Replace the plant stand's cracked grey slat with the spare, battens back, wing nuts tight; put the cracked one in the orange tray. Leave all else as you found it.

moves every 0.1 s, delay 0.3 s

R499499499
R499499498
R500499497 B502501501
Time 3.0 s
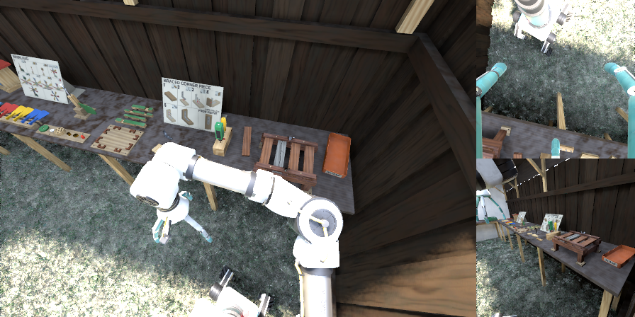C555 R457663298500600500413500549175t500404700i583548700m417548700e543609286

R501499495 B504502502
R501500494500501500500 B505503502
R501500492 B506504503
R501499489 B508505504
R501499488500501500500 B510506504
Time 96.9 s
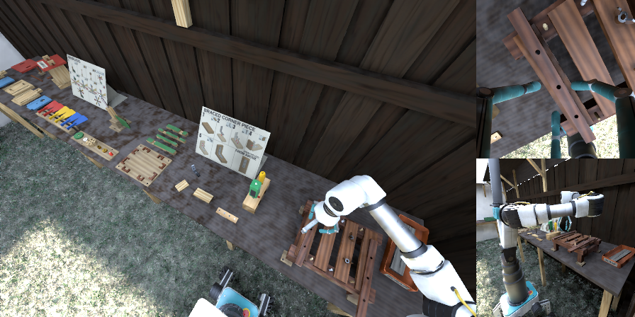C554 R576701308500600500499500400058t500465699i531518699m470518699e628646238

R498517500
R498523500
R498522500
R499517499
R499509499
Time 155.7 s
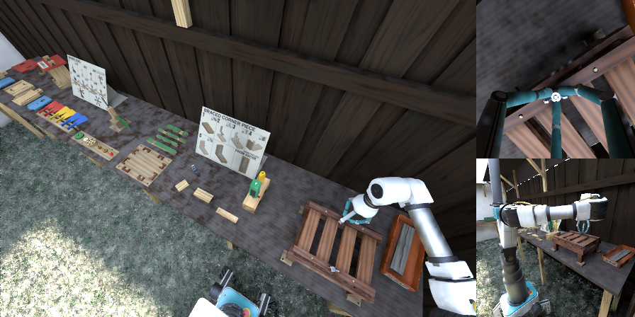C554 R616709317500600500475500403013t500488699i512504699m489507699e630650230

R498498500500566500500t500507497i484499495m511491495
R498498500500566500500
R498498500500562500500i483498495
R497498500500557500500i483499495
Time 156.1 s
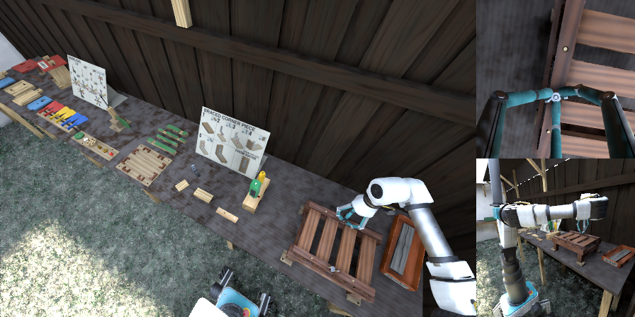C554 R616709318500600500414500450013t500488698i512505699m489507699e630649231

R497498500500549500500
R498498500500543500500e500498500
R498498501500535500500i482501495m511490495
R498498501500528500500
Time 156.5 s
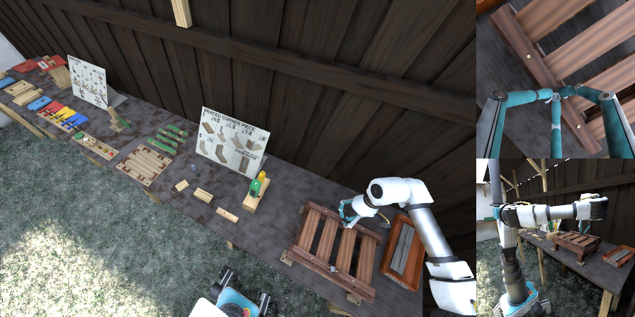C554 R616709318500600500402500520012t500488698i512504699m490507699e630649231

R498498501500517500500i482503495m511488495
hold
R498498501500503500500t500507498m510487494
hold
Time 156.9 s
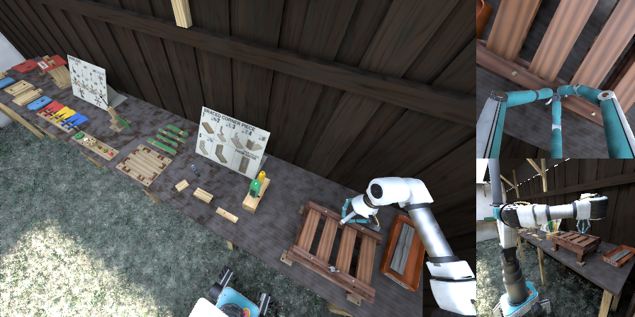C554 R616709317500600500418500557012t500488698i512502699m490508699e630649231

hold
Rm509487495
Rt500503499i491501498m505493498
R498497501t500501500i500500501m501500500
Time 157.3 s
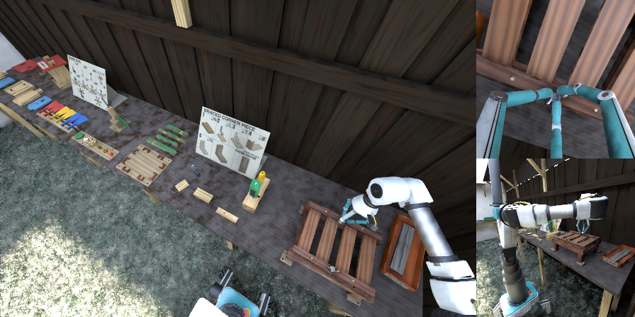C554 R615709317500600500420500560012t500488698i512502699m490508698e630649231

Rt500499500i501501500m499501500
R498497500t500499500i501502500m498501500
R498494500t500498500i501503500m498501500
R498490500t500498500i502504500m497501500
R499483500t500490500i508510500m492504500
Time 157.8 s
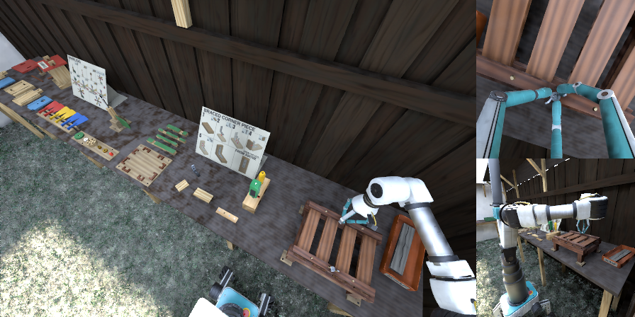C554 R615709318500600500420500561016t500486699i515501699m489508699e630648231

R499473500t500490501i510513500m491504501
R499461500i508514500m492503501
R498450499i503507500
R497443498500499499500t500499500i499500500e495475503
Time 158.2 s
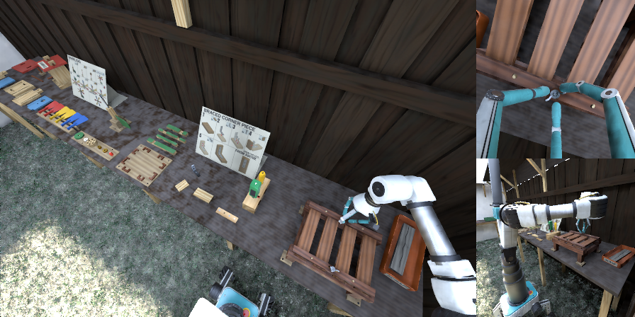C554 R615704318500600500420500560034t500477699i522510699m482512699e630647231

R496439495500497499500i497497500e493464502
R493439490500492500500t500493500i503500500m494503500
R489442482500487500500t500488500i509504500m490506500e492453484
R485451474500480500500t500484500i514507500m486508500e494458477
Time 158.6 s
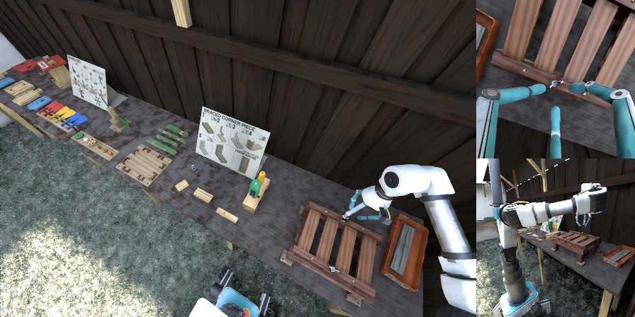C554 R615685317500600500419500559041t500474699i524515699m478513700e628638232

R480461466500475500500t500483500i515508500m485509500e497466469
R479475464500473500500t500486500i512507500m487507500e500480470
R481486467499474500500t500492500m492505500
R484493473499479500500
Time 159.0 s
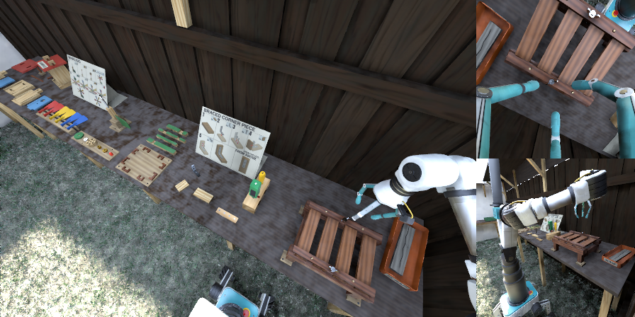C554 R611668309501600501409500541073t500457700i537521700m463521700e626623226

R488497481499485500500
R492499489
R495499495500496500500
hold
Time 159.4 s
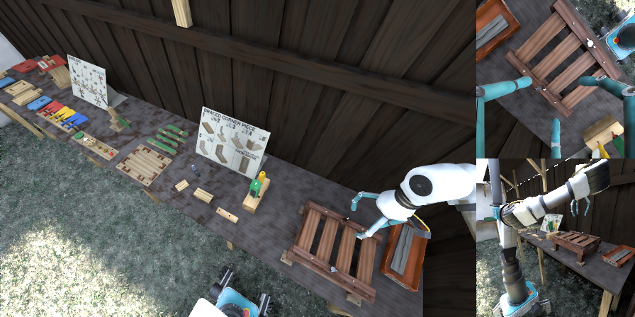C554 R606665300501600500401501516089t500449700i544525699m456526700e627621218

hold
hold
hold
hold
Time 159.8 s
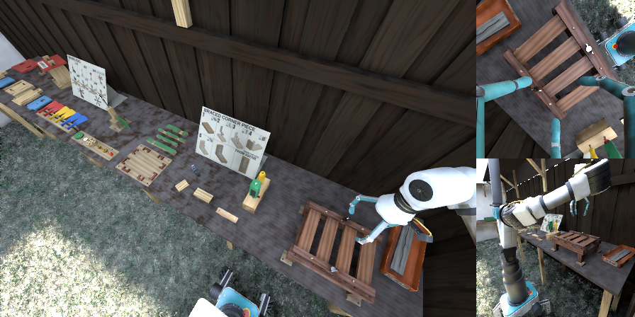C554 R605665298501600500401501512089t500449700i544525699m456526700e627621217

hold
hold
hold
hold
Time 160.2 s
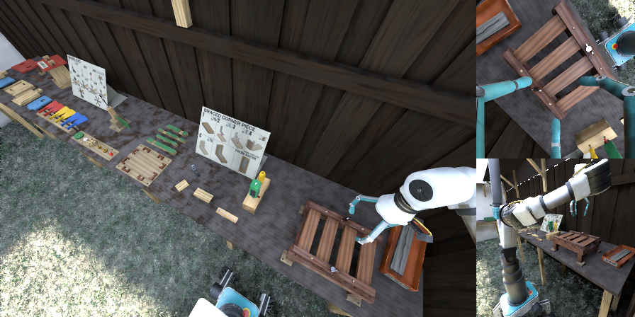C554 R605665298501600500401501512089t500449700i544525699m456526700e627621217

hold
hold
hold
hold
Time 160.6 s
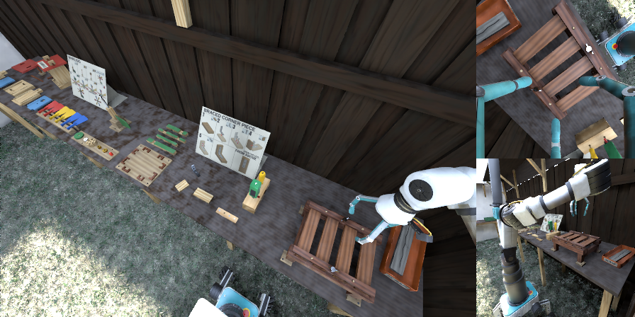C554 R605665298501600500401501512089t500449700i544525699m456526700e627621217

done
